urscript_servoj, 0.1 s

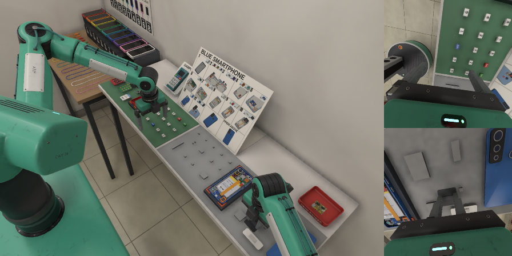R joints 69 39 -75 109 75 -96 67, 538 -158 13, -1 0 -100, -1 -100 0, 27. L joints -42 118 29 117 102 -67 -48, 486 388 86, 0 0 -100, 100 2 0, 110. Torso joints 605. Base. Camera 138 -329 839, 43 55 -71, 80 -61 1
servoj([1.1977, 0.6879, -1.3128, 1.8979, 1.3094, -1.6769, 1.1729]) # right
rq_move(192) # right
servoj([-0.7300, 2.0556, 0.5136, 2.0485, 1.7802, -1.1715, -0.8311]) # left
rq_move(0) # left
set_torso([0.605])
set_base([0.000, 0.000, 0.0000])

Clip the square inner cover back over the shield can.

servoj([1.1994, 0.6871, -1.3122, 1.8959, 1.3118, -1.6792, 1.1720]) # right
rq_move(201) # right
servoj([-0.7308, 2.0566, 0.5141, 2.0473, 1.7811, -1.1715, -0.8317]) # left
set_base([0.000, 0.000, -0.0002])
